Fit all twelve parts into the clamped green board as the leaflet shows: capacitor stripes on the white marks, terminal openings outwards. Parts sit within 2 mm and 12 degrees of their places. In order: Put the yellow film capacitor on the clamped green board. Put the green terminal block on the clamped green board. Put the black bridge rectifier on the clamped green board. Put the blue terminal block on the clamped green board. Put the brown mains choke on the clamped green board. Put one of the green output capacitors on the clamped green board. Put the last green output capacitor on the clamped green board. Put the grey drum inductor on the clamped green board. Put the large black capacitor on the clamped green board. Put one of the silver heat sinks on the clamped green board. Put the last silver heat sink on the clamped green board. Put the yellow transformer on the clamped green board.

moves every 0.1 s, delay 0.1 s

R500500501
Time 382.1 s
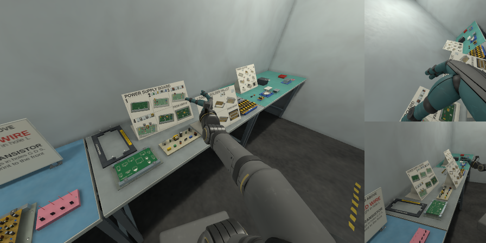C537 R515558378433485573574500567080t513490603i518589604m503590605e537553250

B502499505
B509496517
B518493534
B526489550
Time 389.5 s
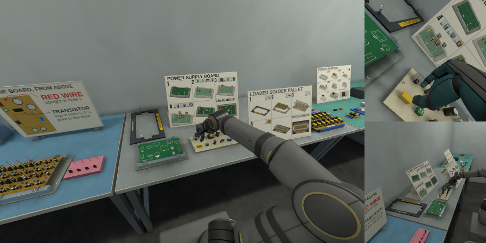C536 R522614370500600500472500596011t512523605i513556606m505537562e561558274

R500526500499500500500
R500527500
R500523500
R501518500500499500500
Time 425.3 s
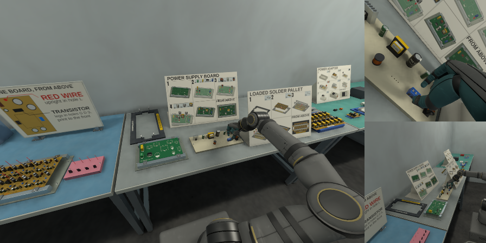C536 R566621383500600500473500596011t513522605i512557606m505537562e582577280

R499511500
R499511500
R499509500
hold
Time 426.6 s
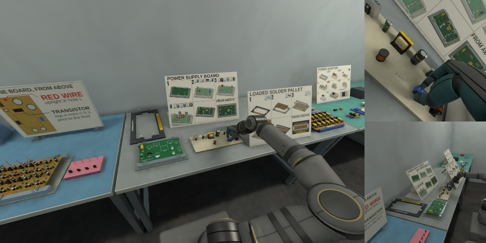C536 R566625383500600500473500596002t513528605i513549606m505537562e583577280

R500495501500499500500t501508498m500500497
R499487501i502492498
R491478503504495499500i501492498m500500497
R477472505509488497500m500500497
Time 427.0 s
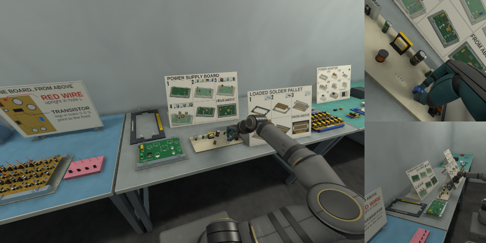C536 R566623383500600500472500596002t513528605i514548606m505537559e583577280

R460472508515479494500
R444477509518470493500e507512505
R434484508519463492500m500500497e510519513
R428490504517459492500e511524521
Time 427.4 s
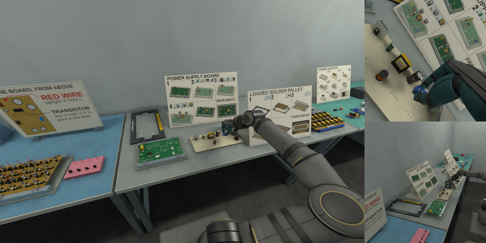C536 R553614385504599516450488586002t513528605i513548606m505537557e584579281

R425493498513456492500e508524529
R424496491507455492500e502521537
R426498483501455493500e496519543
R428500477495455493500e488515548
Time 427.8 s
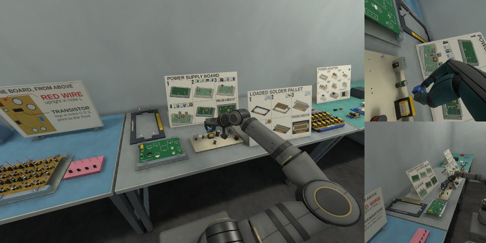C536 R529612385501595531415485550002t513528605i513548606m506537554e585586292

R432501470490455493500
R436503464486456493500
R443505461483460493500
R450508462481465493500
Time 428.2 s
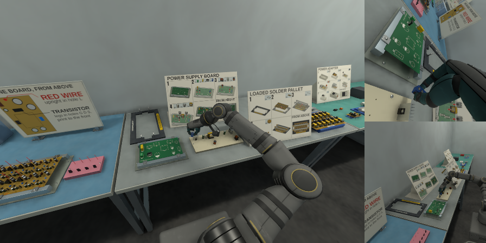C536 R507612374496598520400495504002t513528605i513548606m506537554e578588307

R462512468483473493500
R475516478487481495500
R487515487
R494510494496496499500
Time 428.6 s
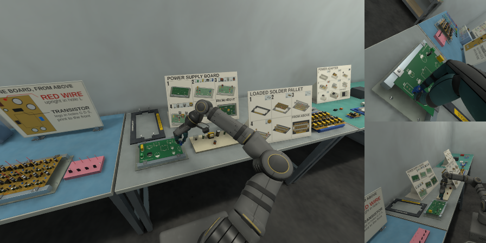C536 R496616364500600502403500475002t513528605i513548606m506537554e570589316

hold
hold
hold
hold
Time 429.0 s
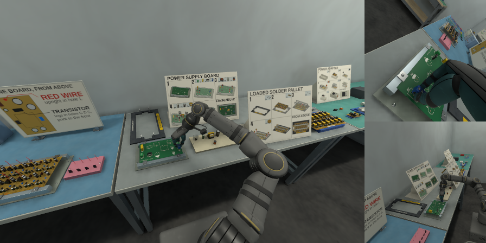C536 R495618363500600500404500473002t513528605i513548606m506537554e570589317

R501502501499500502500
R501504501499501504500
R501505501e504501497
R500503500e502496496
Re500494497
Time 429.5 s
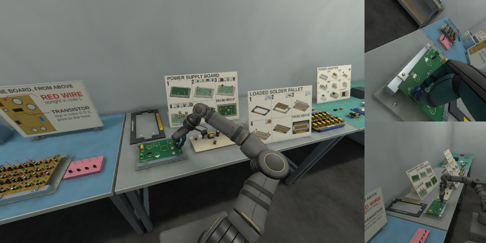C536 R495619363497600499404497474002t513528605i513548606m506537554e571590316

R501500499
hold
R502500500
R501500501
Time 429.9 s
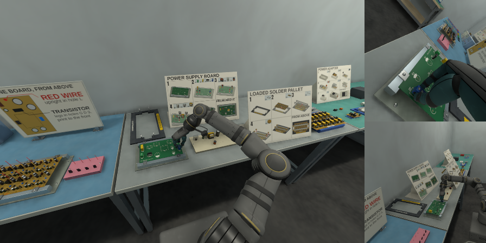C536 R495620363497600499404497474002t513528605i513548606m506537554e571589315

hold
R500500502
R499500501
R499501501
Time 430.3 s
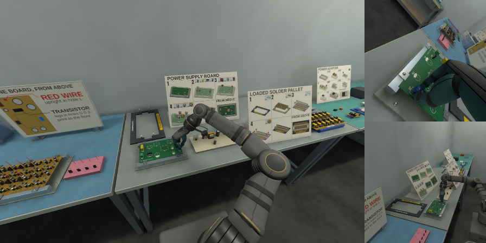C536 R495620363497600499404497474002t513528605i513548606m506537554e571589316

R500502500
R500503500
hold
R500502500
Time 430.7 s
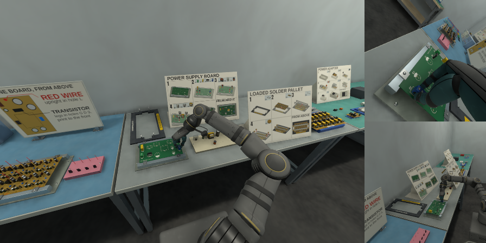C536 R495621363497600499404497474002t513528605i513548606m506537554e571590316

hold
hold
hold
R500500500t501506498i501494498
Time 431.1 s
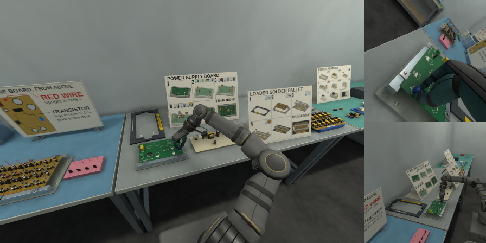C536 R495621363497600499404497474002t513528605i513548606m506537554e572590316

R500501500t500502499i500498499
Rt500499500i500501500
Rt500499500i500501500
Rt500498500i500502500
Rt500498500i500502500
R500498500t500495500i499507500m500500501
R500495501t500493500i499509500m500499503
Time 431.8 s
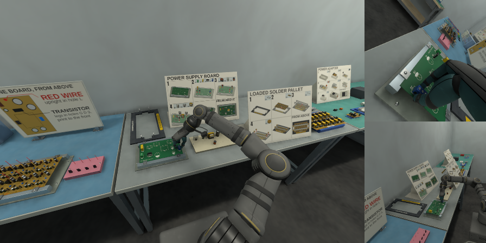C536 R495621363497600499404497474007t512524605i513552606m506537555e572590315

R503488503500503500500t500496500i499507500m500500506
R507483507502509501500
R515481515504519502500i500500499m500500504
R522484522506529503500
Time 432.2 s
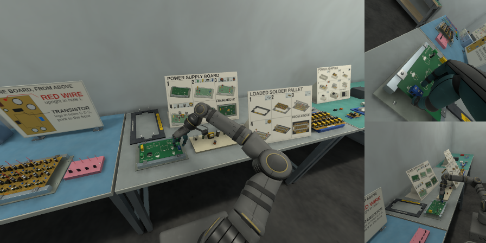C536 R497617365496600501402496482015t512520605i512559606m506536560e572588313

R530489528507537503500m500500502
R534492530507542504500
R537494529507545504500
R538496528507546505500
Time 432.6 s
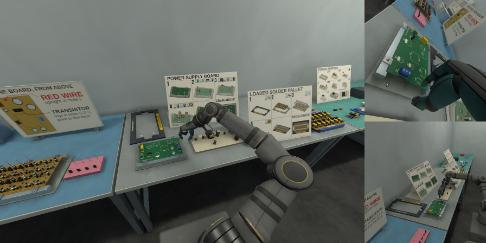C536 R507614374495599510403492525014t512520605i512558605m506536562e578582302

R538497526506546505500e502474457
R539498524505546506500
R539498522504546506500
R540499519504546506500
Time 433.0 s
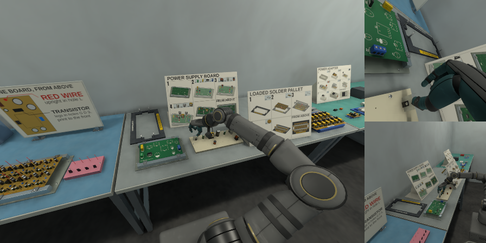C536 R519613383496598518429484569014t512520605i512558605m506536562e577573289

R541499517503546506500
R542500515502546507500
R543500513501546507500
R543500511501546507500
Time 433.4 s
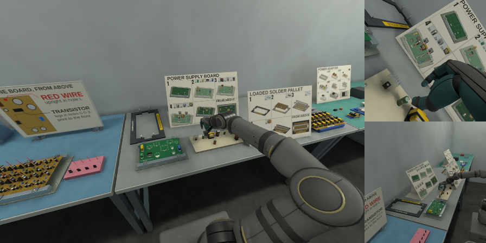C536 R532612388499598522473479594014t512520605i512558605m506536562e562559280

R544501508499546506500
R544501506498546507500e433482507
R545500504498547507500e452491512
R545498502497547507500
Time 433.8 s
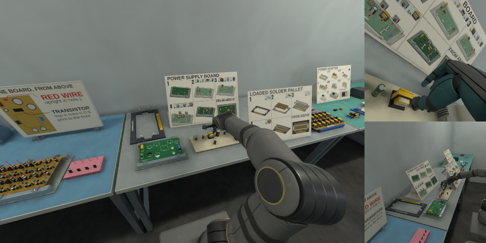C536 R547613390502598519524481595014t512520605i512558605m506536562e542552280

R546498499496547506500
R547500497495546506500
R548503494493546505500
R548504493492546505500
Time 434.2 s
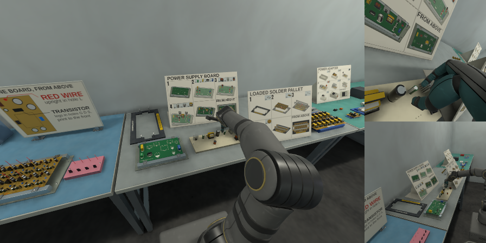C536 R562613390502599513569489571014t512520605i512558605m506536562e544553286

R545507491490543505500
R540509491490537504500
R529513492492528503500
R519515495494518501500e516514518
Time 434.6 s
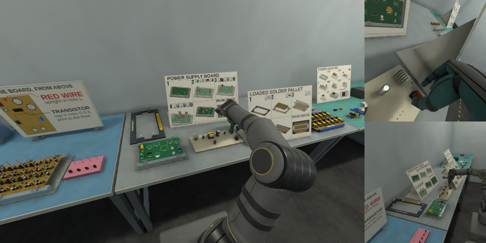C536 R575615387500600503593499536014t512520605i512558605m506536562e552559295

R509513497497510501500
R504508499
hold
hold
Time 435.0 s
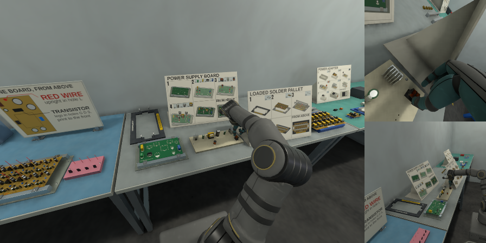C536 R578618386500600500596500528014t512520605i512558605m506536562e555561298

hold
R500504500
R500508500
R500513500
R500513500
R500510500
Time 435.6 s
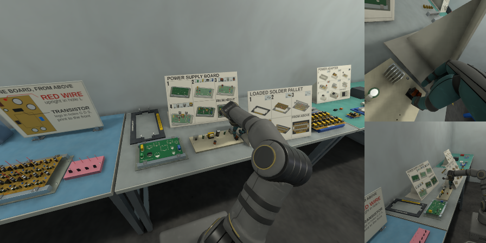C536 R578621386500600500596500528014t512520605i512558605m506536562e556561298

hold
hold
hold
hold
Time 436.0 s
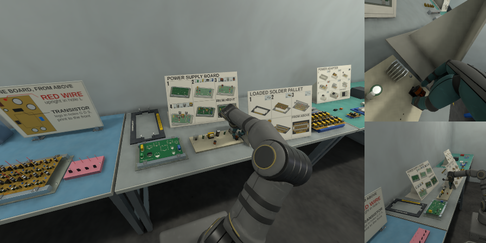C536 R578623386500600500596500528014t512520605i512558605m506536562e556562298

Rt500506500i500496501
hold
Rt500506500i500495500
Rt500505500i501492500
Rt500505500i501493500
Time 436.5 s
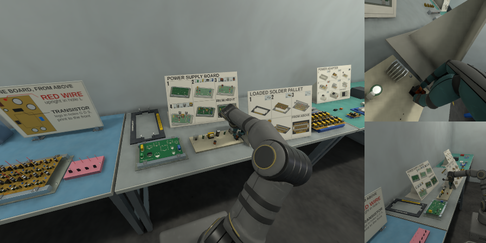C536 R578623386500600500596500528005t513527605i513553606m506536562e556561298

Rt500501499i500496499
Rt501506498i501495498m500500499
Rt501509497i501493497m500500497
R499496501
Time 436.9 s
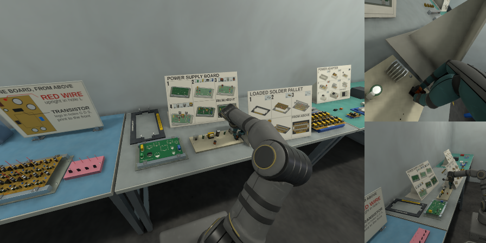C536 R578623386500600500596500528004t513527605i513551606m506537561e556561298

R499487501i501492498m500500497
R490477502502497498500m500500497
R477469503506492497500
R457469505510486495500
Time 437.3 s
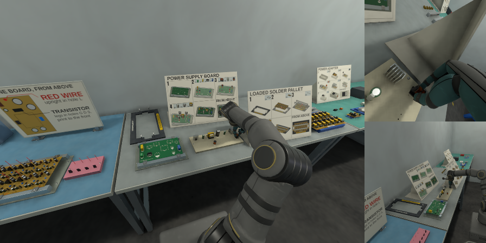C536 R575617386501600502595498530004t513527604i513551606m506537557e554560297

R439473506514479494500m500500497
R426481506516475494500
R420487504515472495500e450480467
R418492502513471496500e446485468
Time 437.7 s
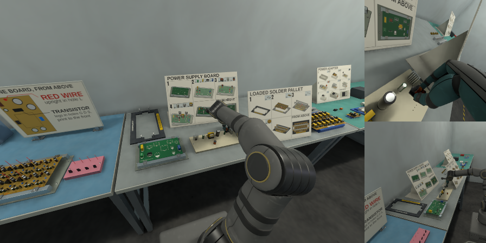C536 R554610388505598519584486552004t513527604i513551606m506537555e542553287

R418495500511471496500
R418497497509471497500
R418498495506471498500e454499474
R418498493504470498500e467501477
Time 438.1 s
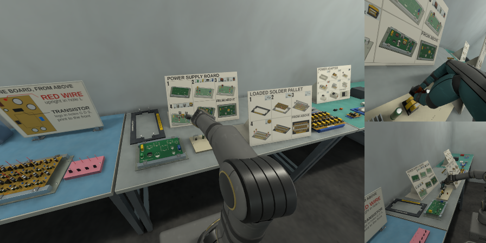C536 R528608388501595531563476574004t513527604i513551606m506537555e524551277

R419498490501470498500e483501482
R419499487499469498500e493501487
R420500484497469497500e502500494
R420501482494469497500
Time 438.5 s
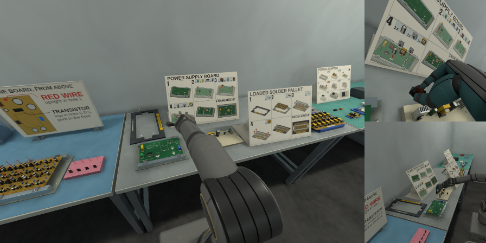C536 R501608383493595530534474590004t513527604i513551606m506537555e520551272

R421502479492469495500
R421503476489470494500
R423505473487470492500e529502543
R427508472485471491500e531508558
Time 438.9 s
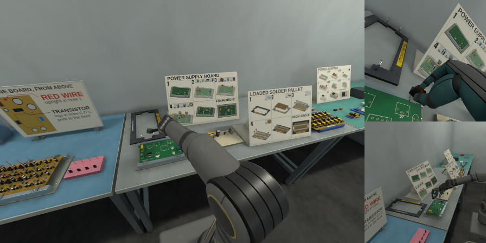C536 R476609375492598517500483598004t513527604i513551606m506537555e526551278

R435511474485473491500e522514563
R449516479487479492500
R467520486491487494500
R483519492495493497500
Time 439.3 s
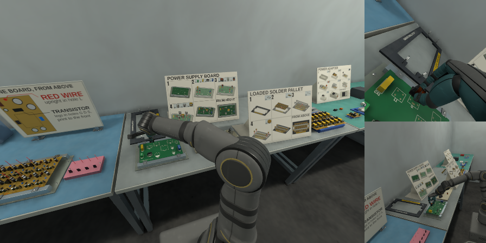C536 R458613367499600501474498597004t513527604i513551606m506537555e530555296

hold
hold
hold
hold
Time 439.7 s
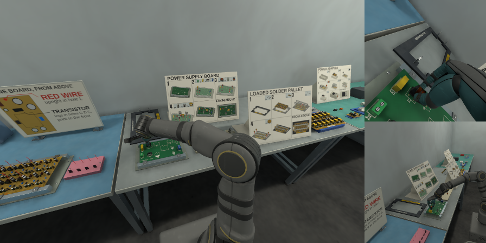C536 R456617366500600500472500596004t513527604i513551606m506537555e530556298

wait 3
R502499501
hold
hold
R501500500
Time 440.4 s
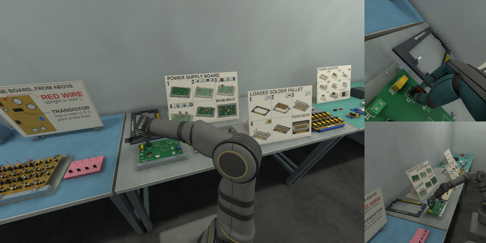C536 R456616366500600500472500596004t513527604i513551606m506537555e530556298

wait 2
R500502499504501500500
R501505499506502501500
R501505499506502501500
hold
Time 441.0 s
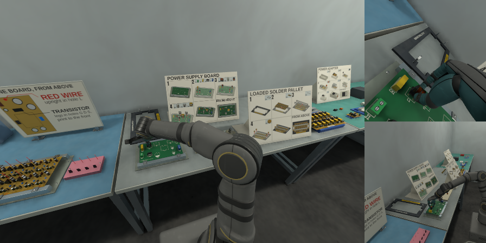C536 R456617366500600504473496596004t513527604i513551606m506537555e530555296

R500501501
R499500500
hold
R500500499
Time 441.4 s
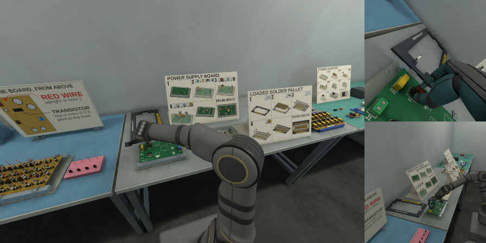C536 R456618366499600506474494596004t513527604i513551606m506537555e529555295

R501500499
R502500500
hold
R502500501
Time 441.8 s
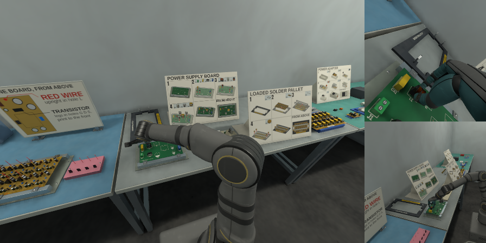C536 R456618365499600506474494596004t513527604i513551606m506537555e529554295

R501501501
R500502501
R500503500
hold
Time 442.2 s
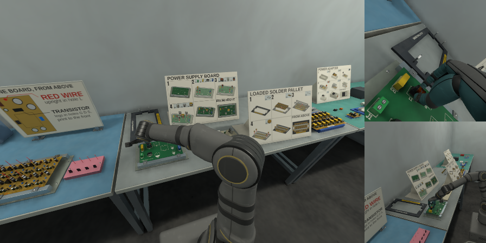C536 R456619366499600506474494596004t513527604i513551606m506537555e529555295

hold
hold
R501501501t501506499i501494498
Rt500502500i500498500
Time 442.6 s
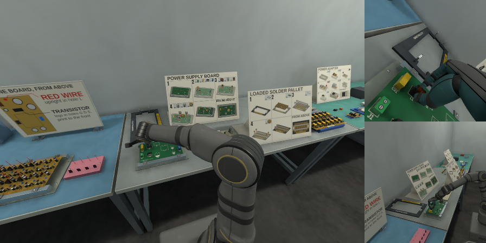C536 R456619365499600506474494596004t513527604i513551606m506537555e529555295

Rt500499500i500501500
R500501500t500499500i500501500
Rt500498500i500502500
Rt500498500i500502500
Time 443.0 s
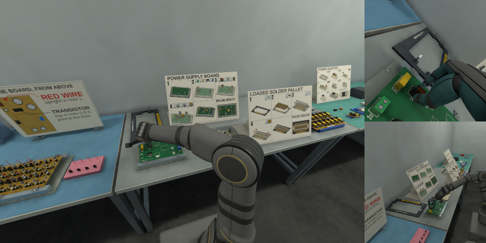C536 R456619366499600506474494596006t513526605i513552606m506537555e529555296

R501498501t500495499i499506499m500500501
R502495501t500497499i500505499m500499503
R505488503502498501500t500498500m500498504
R509482504503497501500i500501500m500500505
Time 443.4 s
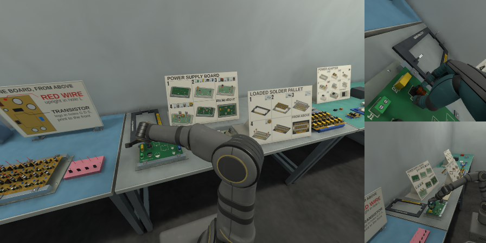C536 R457619366499600506474494596012t512522604i513557605m506536557e530554295

R515482507505495502500m499501505e502491474
R521486509505493503500i500499500m500500502e500490469
R525490510506492503500m500500502
R527495512506492503500m500501501e500494473
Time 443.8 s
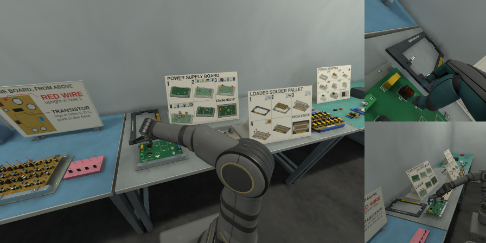C536 R461614368496599510468489594012t512522605i513558605m505536561e530552286

R531497514507491503500e518499488
R546497519510486502500
R562494524512481500500
R574492526511478497500
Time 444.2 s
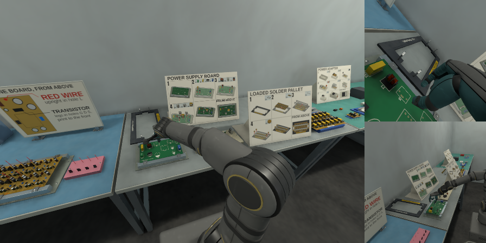C536 R472613373492598518457480588013t512522605i513557605m505537562e541552284

R578494525508477494500
R579498523503477491500
R580501521498477489500
R581504519492477488500
